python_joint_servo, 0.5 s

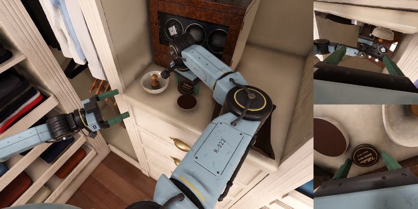R joints 87 58 -87 75 -102 89 -103, 524 -472 15, 8 -16 -98, 86 50 -1, 89. L joints 62 15 -81 96 -150 4 -147, 441 -195 82, 24 -97 0, 97 24 1, 110. Torso joints 442. Camera -2 -275 569, 64 -7 -77, -20 -98 -7
right.servo_j([1.526, 1.016, -1.520, 1.313, -1.772, 1.548, -1.802])
right.gripper.move(0.089)
left.servo_j([1.078, 0.258, -1.421, 1.673, -2.617, 0.074, -2.574])
left.gripper.move(0.110)
torso.move(0.442)

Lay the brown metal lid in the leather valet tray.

right.servo_j([1.526, 1.017, -1.520, 1.313, -1.772, 1.548, -1.802])
right.gripper.move(0.047)
